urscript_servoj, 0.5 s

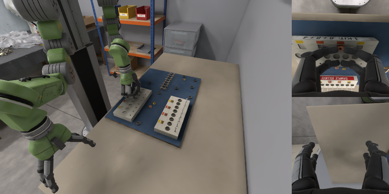R joints 47 -12 65 64 63 -142 -79, 403 -502 91, 18 0 -98, 0 100 0, 126, tips 18 -74 147, 18 74 147, -18 74 147, -18 -74 147. L joints -48 -20 67 63 126 129 89, 386 -93 45, 18 0 -98, 0 100 0, 10, tips 18 14 131, 18 -12 131, -18 -8 129, -18 8 129. Torso joints 683. Base. Camera 708 -557 516, -35 67 -66, 90 44 -3
servoj([0.8275, -0.2045, 1.1331, 1.1183, 1.1039, -2.4789, -1.3733]) # right
rq_move(0) # right
set_thumb([0.018, -0.074, 0.147]) # right
set_index([0.018, 0.074, 0.147]) # right
set_middle([-0.018, 0.074, 0.147]) # right
set_ring([-0.018, -0.074, 0.147]) # right
servoj([-0.8383, -0.3489, 1.1685, 1.1006, 2.1919, 2.2574, 1.5613]) # left
rq_move(235) # left
set_thumb([0.018, 0.014, 0.131]) # left
set_index([0.018, -0.012, 0.131]) # left
set_middle([-0.018, -0.008, 0.129]) # left
set_ring([-0.018, 0.008, 0.129]) # left
set_torso([0.683])
set_base([0.000, 0.000, 0.0000])

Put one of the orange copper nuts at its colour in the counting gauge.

servoj([-0.8726, -0.3799, 1.1306, 1.1691, 2.1853, 2.1708, 1.6386]) # left
rq_move(255) # left
set_thumb([0.018, 0.010, 0.128]) # left
set_index([0.018, -0.008, 0.129]) # left
set_base([0.000, 0.000, -0.0001])
